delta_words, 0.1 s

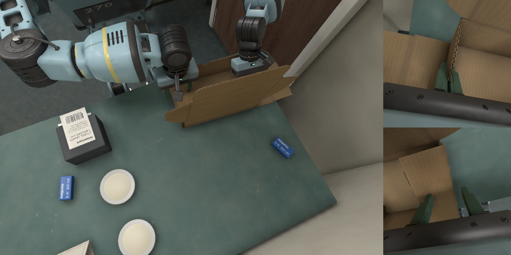R -13 635 341, 2 100 1, -95 2 -31, 56. L 236 714 393, 17 84 -52, -95 0 -30, 3. Base. Camera 738, 4 94 33, 100 -5 0

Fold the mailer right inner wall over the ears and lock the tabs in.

R down 17 near 1 tipnear 4 open 11 L down 14 tipnear 2 open 1 B500500500
